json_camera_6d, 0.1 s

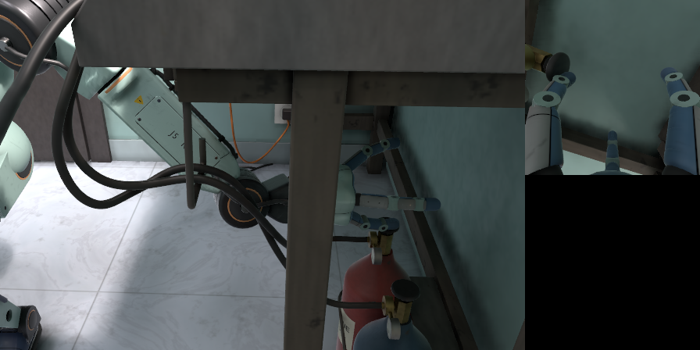R 214 27 767, 98 -2 22, 12 -77 -63, 138, tips 0 -67 151, 71 41 147, -71 41 147. Camera 884, 0 -85 -52
{"arm": {"position": [0.214, 0.027, 0.767], "rotation": [-0.178, -0.640, 0.748, 0.124, -0.769, -0.628], "gripper": 0.138, "thumb": [0.000, -0.067, 0.151], "index": [0.071, 0.041, 0.147], "middle": [-0.071, 0.041, 0.147]}}

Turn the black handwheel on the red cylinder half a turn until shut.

{"arm": {"position": [0.211, 0.037, 0.773], "rotation": [-0.175, -0.637, 0.751, 0.146, -0.771, -0.620], "gripper": 0.142, "thumb": [0.000, -0.088, 0.145], "index": [0.071, 0.041, 0.147], "middle": [-0.071, 0.041, 0.147]}}
